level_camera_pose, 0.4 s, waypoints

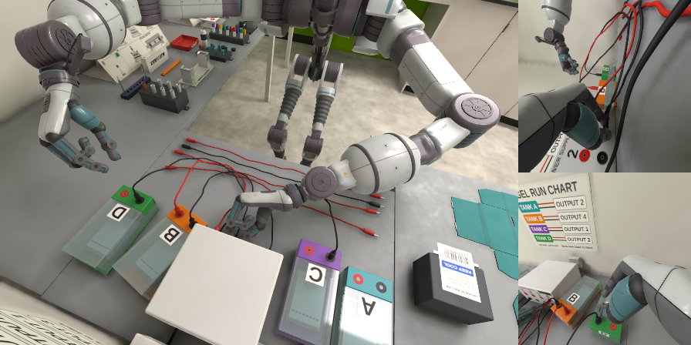R -322 421 357, 54 82 -19, -34 0 -94, 6, tips 22 40 153, 24 77 155, 9 55 93. L -33 597 255, -46 55 -70, 89 34 -31, 0, tips 22 -45 152, 24 -71 154, 9 -55 84. Base. Camera 632, 3 78 62, 100 -4 0
R419605339554582481466500406006t500500500i500500500m500500500 L492649314454555430589534469000t500500500i500500500m500500500 B500500500

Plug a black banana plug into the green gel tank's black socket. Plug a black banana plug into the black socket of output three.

Ri500501500m500500499 L490649309454554430589534469000t505464483i507534483m500500496
